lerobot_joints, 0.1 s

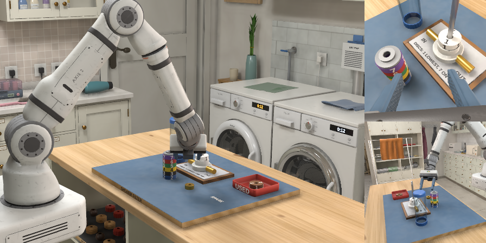R joints 21 34 120 88 46 34, 594 -38 114, 52 57 -64, 74 -68 0, 62. Torso joints 575. Camera -637 -1317 683, 66 70 -25, 73 -69 1
{"j1.pos": 21.5, "j2.pos": 34.3, "j3.pos": 120.3, "j4.pos": 87.9, "j5.pos": 45.9, "j6.pos": 34.1, "grip.pos": 56, "t1.pos": 575.4}

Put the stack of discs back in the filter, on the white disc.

{"j1.pos": 20.7, "j2.pos": 31.4, "j3.pos": 127.2, "j4.pos": 90.6, "j5.pos": 46.3, "j6.pos": 28.5, "grip.pos": 56, "t1.pos": 575.4}
